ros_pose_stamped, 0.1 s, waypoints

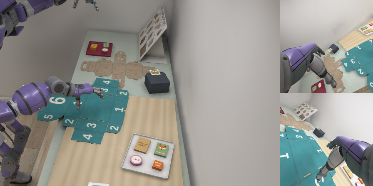R 542 -165 135, 28 20 -94, 77 54 34, 96, tips 15 -12 123, 21 106 124, 4 106 125, -13 107 122. L 464 225 442, 0 0 -100, -100 0 0, 72, tips 15 12 123, 15 -106 124, 6 -44 74, -10 -40 66. Base. Camera 715 -1323 1038, 4 81 -58, 99 2 10
right_pose: {position: {x: 0.5422, y: -0.1646, z: 0.1347}, orientation: {x: 0.456, y: 0.873, z: 0.155, w: 0.080}}
right_gripper: {position: 0.0960}
right_thumb: {thumb_x: 0.0150, thumb_y: -0.0121, thumb_z: 0.1230}
right_index: {index_x: 0.0211, index_y: 0.1057, index_z: 0.1242}
right_middle: {middle_x: 0.0040, middle_y: 0.1064, middle_z: 0.1253}
right_ring: {ring_x: -0.0125, ring_y: 0.1068, ring_z: 0.1216}
left_pose: {position: {x: 0.4637, y: 0.2246, z: 0.4424}, orientation: {x: 0.707, y: -0.707, z: 0.002, w: 0.000}}
left_gripper: {position: 0.0719}
left_thumb: {thumb_x: 0.0151, thumb_y: 0.0123, thumb_z: 0.1230}
left_index: {index_x: 0.0153, index_y: -0.1056, index_z: 0.1238}
left_middle: {middle_x: 0.0059, middle_y: -0.0437, middle_z: 0.0745}
left_ring: {ring_x: -0.0096, ring_y: -0.0401, ring_z: 0.0664}
base: {forward: 0.0000, left: 0.0000, turn_left: 0.000}

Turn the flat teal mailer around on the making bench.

right_pose: {position: {x: 0.5238, y: -0.1641, z: 0.1294}, orientation: {x: 0.456, y: 0.873, z: 0.155, w: 0.082}}
right_gripper: {position: 0.0888}
right_thumb: {thumb_x: 0.0150, thumb_y: -0.0048, thumb_z: 0.1241}
right_index: {index_x: 0.0211, index_y: 0.0984, index_z: 0.1253}
right_middle: {middle_x: 0.0040, middle_y: 0.1004, middle_z: 0.1253}
right_ring: {ring_x: -0.0125, ring_y: 0.0988, ring_z: 0.1216}
left_pose: {position: {x: 0.4644, y: 0.2013, z: 0.3918}, orientation: {x: 0.674, y: -0.738, z: 0.026, w: -0.012}}
left_gripper: {position: 0.0603}
left_thumb: {thumb_x: 0.0152, thumb_y: 0.0045, thumb_z: 0.1246}
left_index: {index_x: 0.0154, index_y: -0.0982, index_z: 0.1254}
left_middle: {middle_x: 0.0063, middle_y: -0.0434, middle_z: 0.0750}
left_ring: {ring_x: -0.0096, ring_y: -0.0394, ring_z: 0.0666}
base: {forward: -0.0001, left: -0.0009, turn_left: 0.000}
